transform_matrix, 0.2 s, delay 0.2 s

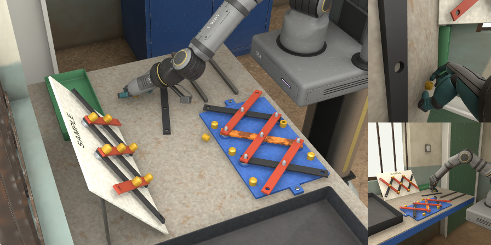R 599 19 1, -1 -69 -73, 100 -2 0, 19, tips 13 17 90, 14 60 91, 5 36 57. Base. Camera 907 1035 830, -31 -68 -66, -92 40 2
matrix: 0.016 1.000 -0.009 0.599 0.727 -0.018 -0.687 0.019 -0.687 0.005 -0.727 0.001; gripper: 0.019; thumb: 0.013 0.017 0.090; index: 0.014 0.060 0.091; middle: 0.005 0.036 0.057
base: 0.000 0.000 0.000

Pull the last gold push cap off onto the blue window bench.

matrix: 0.013 1.000 -0.011 0.600 0.738 -0.017 -0.674 0.019 -0.674 0.000 -0.738 0.012; gripper: 0.018; thumb: 0.014 0.020 0.090; index: 0.014 0.061 0.091; middle: 0.005 0.036 0.061
